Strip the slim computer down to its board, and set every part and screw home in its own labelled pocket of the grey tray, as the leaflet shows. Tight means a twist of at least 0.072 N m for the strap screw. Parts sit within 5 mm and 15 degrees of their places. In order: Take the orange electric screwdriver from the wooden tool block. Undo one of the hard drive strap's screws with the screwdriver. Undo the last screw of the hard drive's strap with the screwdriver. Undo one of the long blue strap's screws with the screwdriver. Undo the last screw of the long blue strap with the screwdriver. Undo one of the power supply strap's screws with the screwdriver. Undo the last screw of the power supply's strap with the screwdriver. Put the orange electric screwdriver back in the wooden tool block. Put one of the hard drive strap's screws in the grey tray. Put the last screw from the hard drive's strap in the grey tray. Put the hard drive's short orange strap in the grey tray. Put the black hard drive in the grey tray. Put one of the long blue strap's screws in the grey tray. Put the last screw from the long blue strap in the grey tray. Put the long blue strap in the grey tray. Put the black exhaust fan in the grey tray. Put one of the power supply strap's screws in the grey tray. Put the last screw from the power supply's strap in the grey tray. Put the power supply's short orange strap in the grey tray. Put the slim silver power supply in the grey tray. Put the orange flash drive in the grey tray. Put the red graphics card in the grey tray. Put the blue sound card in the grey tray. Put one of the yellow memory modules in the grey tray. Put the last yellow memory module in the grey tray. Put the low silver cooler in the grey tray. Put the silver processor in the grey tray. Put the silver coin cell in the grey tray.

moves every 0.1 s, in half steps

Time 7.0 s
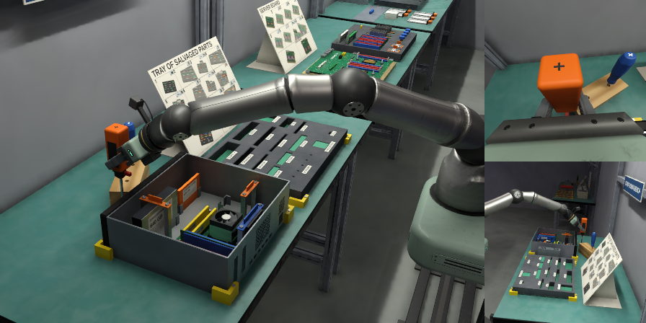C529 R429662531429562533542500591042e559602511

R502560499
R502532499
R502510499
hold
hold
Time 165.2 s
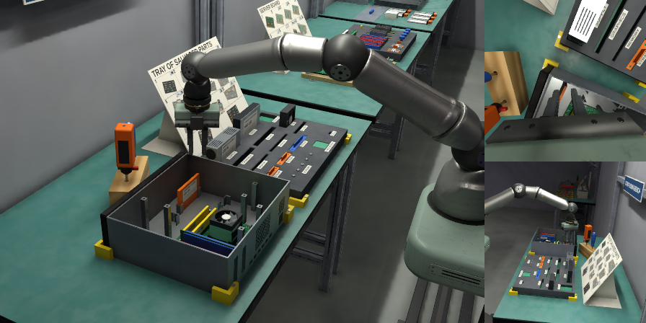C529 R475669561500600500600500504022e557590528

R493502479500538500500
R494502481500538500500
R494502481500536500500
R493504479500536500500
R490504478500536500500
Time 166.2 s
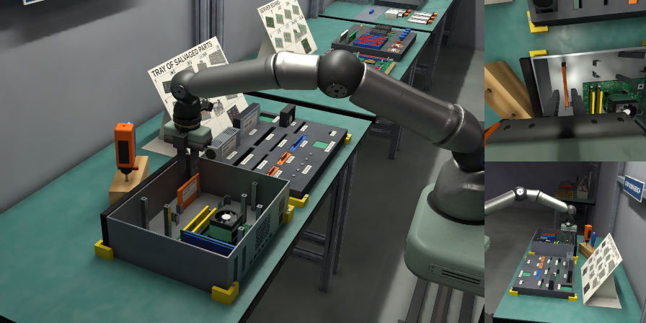C529 R471677548500600500591500458022e554596520

hold
hold
hold
R501516502
R501532502498502501500
R501540502
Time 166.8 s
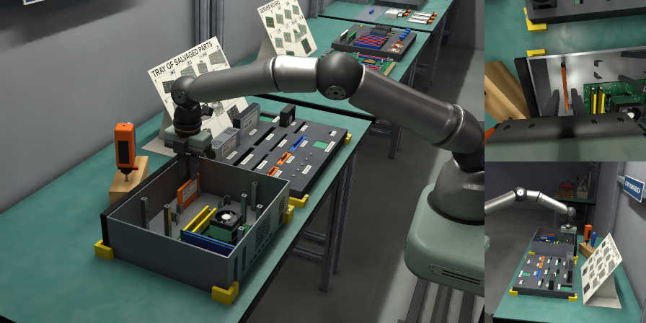C529 R470680548500600500591500458022e553597520

R501536502
R500534500
R500530500
R500518500
hold
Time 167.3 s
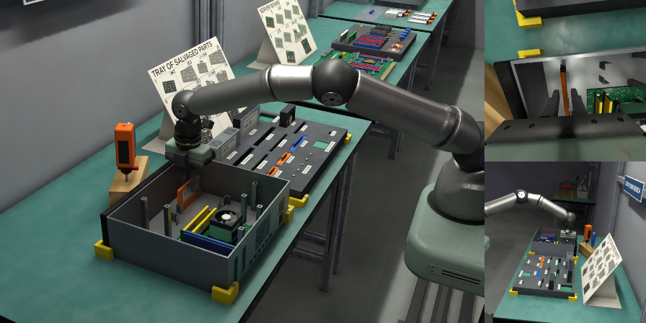C529 R471688548500600499591500458022e551601520

hold
R500500500500500500478
hold
hold
hold
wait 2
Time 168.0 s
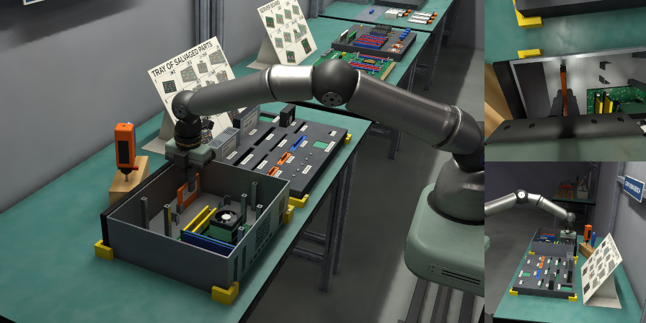C529 R471689548500600499591500458006e551601520

R500484500
R500468500
R500458500
R500452500
R500430500e511478495
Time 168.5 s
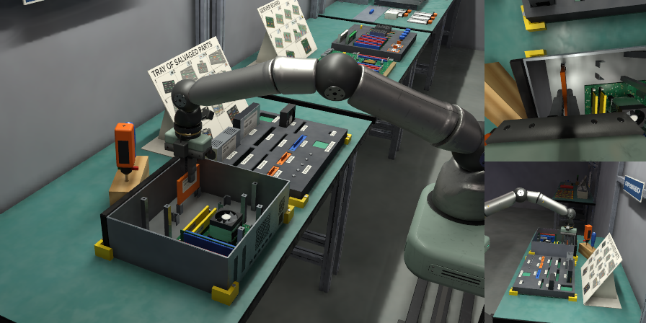C529 R471680548500600499591500458006e553597520

R501412502
R508412508
R515424520
R523444532
R532464543
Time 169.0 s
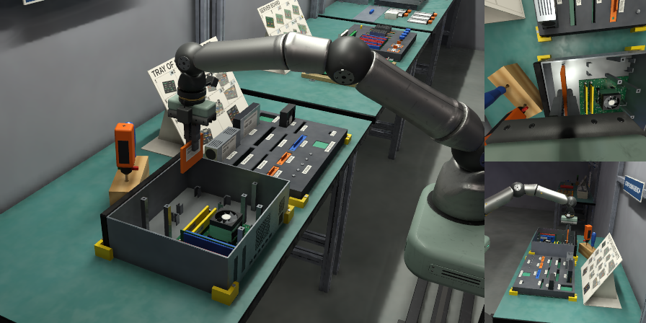C529 R474659552500600499591500458006e558588522

R545486559
R556500574
R562508582
R563510584
R565510583
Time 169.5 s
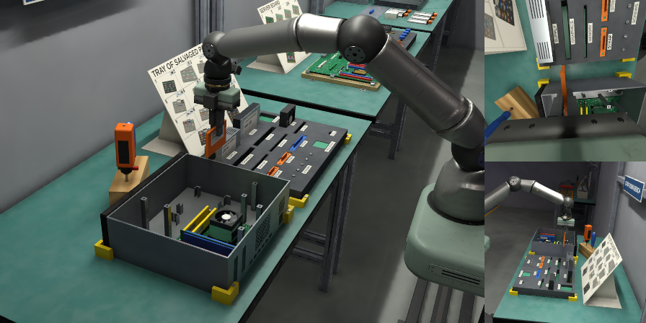C529 R489659572499600499591500458006e564579528

R565510583
R564510581
R562510582e513490529
R563510584
R563510584
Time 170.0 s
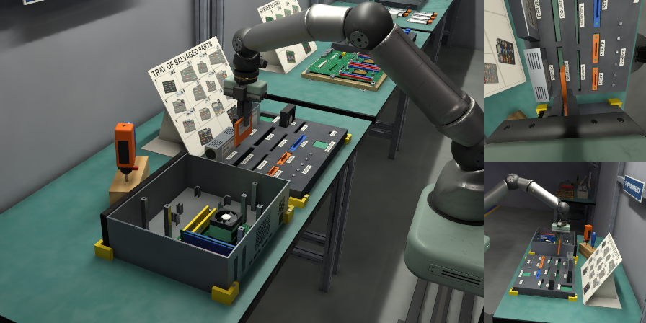C529 R506662595500600499591500458006e569574537

R565510583
R565510583
R563510584
R563510584
R565512583
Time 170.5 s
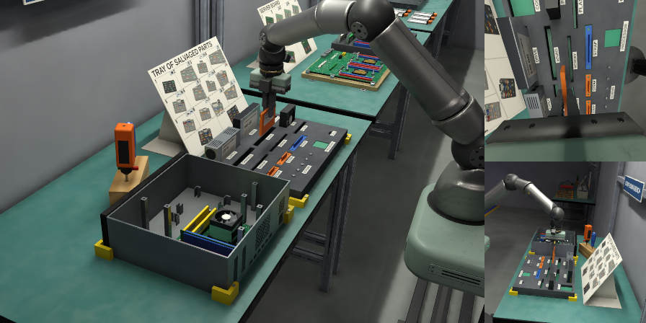C529 R524665619500600499591500458006e573574550

R565512583
R562512582
R562514582
R564516581
R561520580
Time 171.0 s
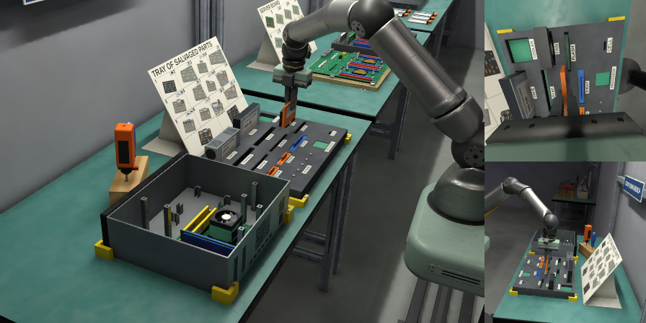C529 R542668642500600499591500458006e577577565

R553522571
R542526556e504526540
R527532532
R511534515
R503522503
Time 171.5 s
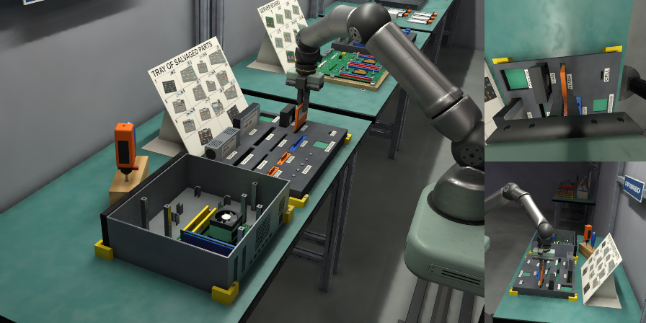C529 R551676654500600499591500458006e578584575

R500506500
hold
hold
R498506501
R496512502
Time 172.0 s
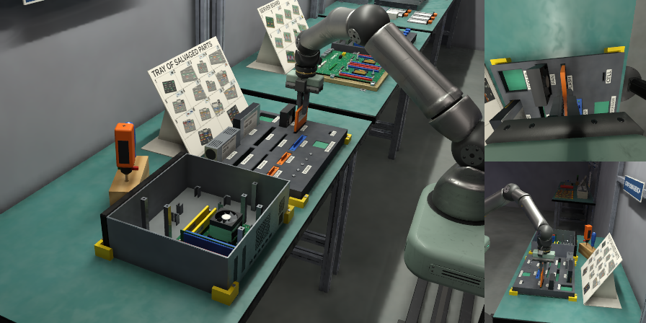C529 R551678654500600499591500458006e577584576

R496520502
R500522500
R500528500
R500530500
R500520500
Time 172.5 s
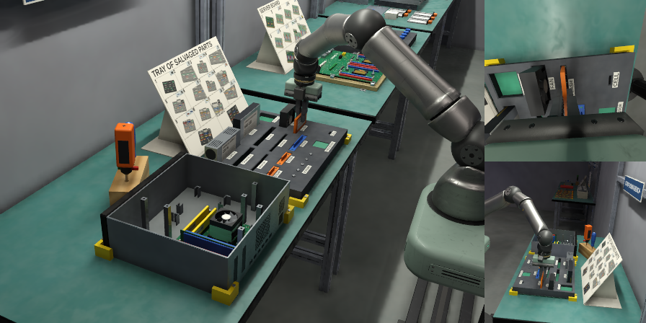C529 R551685655500600499591500458006e576587577

hold
hold
R500500500500500500516
hold
hold
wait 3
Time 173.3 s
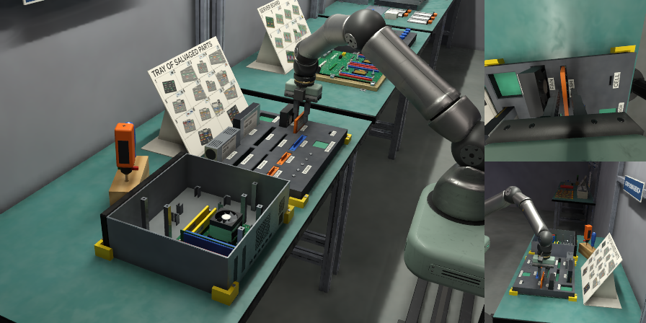C529 R551685655500600499591500458022e576588577

R500474500
R499448498
R497448488
R491462474500498500500
R479474446500490500500
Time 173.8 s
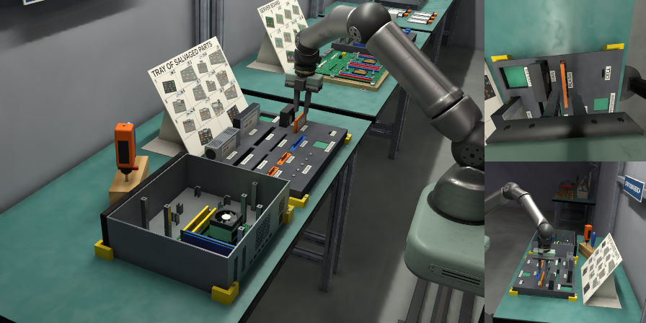C529 R550675652499600500591500458022e578582573

R469480420500482500504
R464484407500476500500
R464488402499472498500
R463494400499470498500
R461496399500470500500e501470436
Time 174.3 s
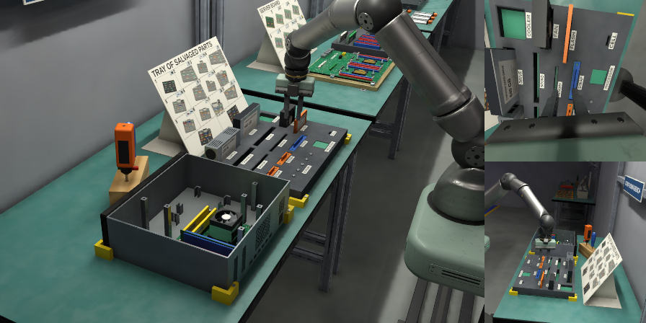C529 R540672627500600500598500481026e579571557

R464496402500472500500
R461496401500472500500
R462496403500472500500
R463496400499470498500
R462498399499470498500
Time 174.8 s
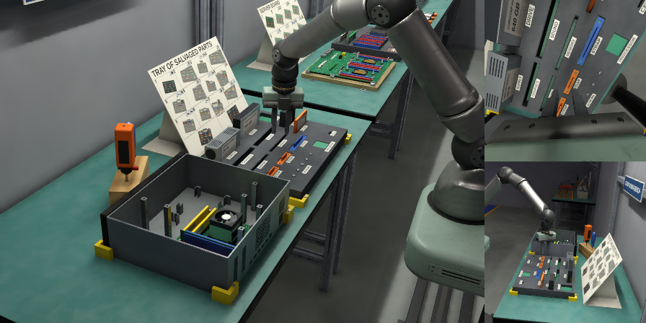C529 R530670599500600500600500508026e581564542

R463498400500470500500
R461496401498472501500
R462496403500472500500
R461498401500470500500
R463498400500470500500
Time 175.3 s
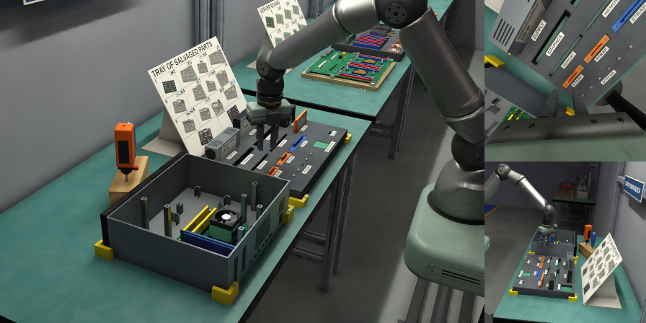C529 R520670572500600500593500536026e583561530

R463498400498470501500
R462496399500472500500
R461496399500472500500
R461498399500470500500
R464498402500470500500e490512461
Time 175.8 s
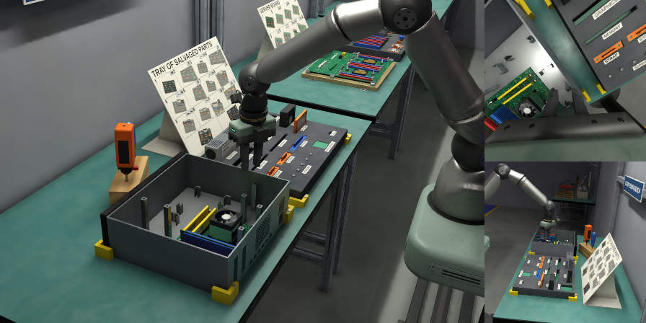C529 R510669547500600500581500558026e582562521

R463498400500470500500
R463498400498470501500
R462498403498472501500
R463498400500472500500
R463498400500472500500
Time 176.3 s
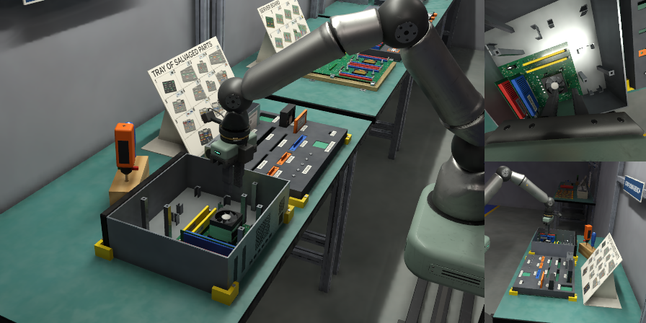C529 R499668516500600500559500581026e578566511

R464498402500470500500
R461500401500472500500
R461502401500482500500
R464504402498492501500
R470508415
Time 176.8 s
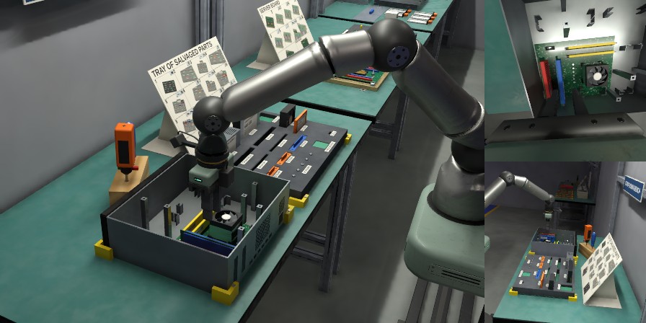C529 R489668489500600500542500591026e571576501

R475512432
R485522461500500500500
R493528483
R497520497
hold
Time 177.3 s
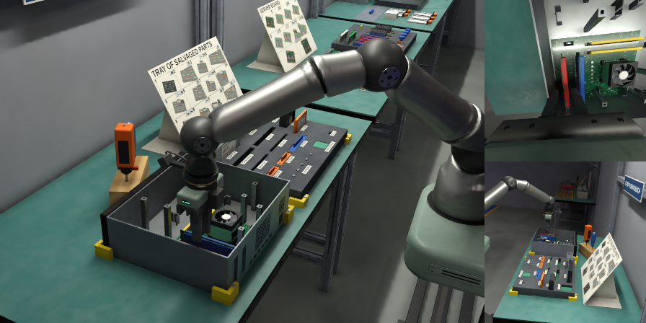C529 R485674479500600500542500591026e567583497

hold
hold
R501518502
R501536502
R500544500
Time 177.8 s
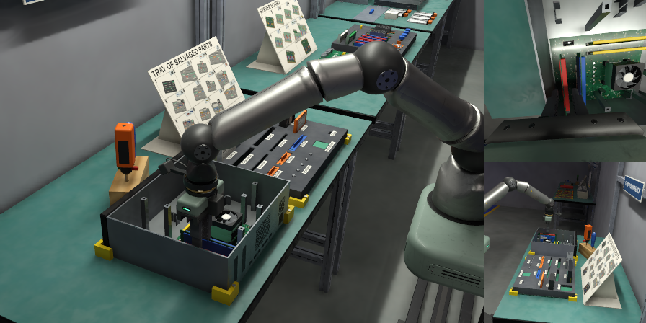C529 R485679479500600500542500591026e567584496

R502542499
R502538499
R500534500
R500522500
hold
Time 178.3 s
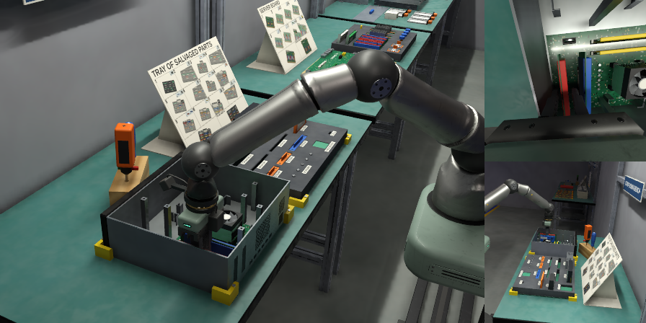C529 R485687479500600500542500591026e564588496

hold
R500498500500500500474
hold
hold
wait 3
R500482500
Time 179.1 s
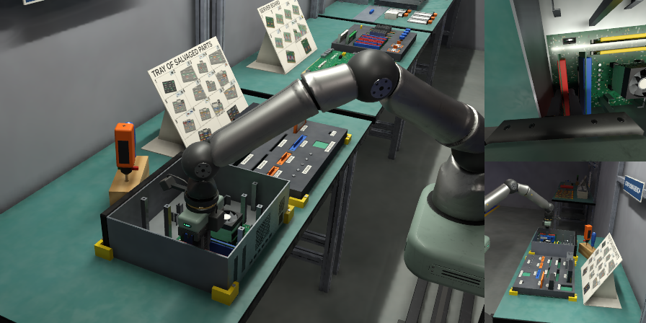C529 R485687479500600500542500591012e564587496

R499462503
R500434504
R502430510e521470504
R505424526500506500500
R508424544500512500500
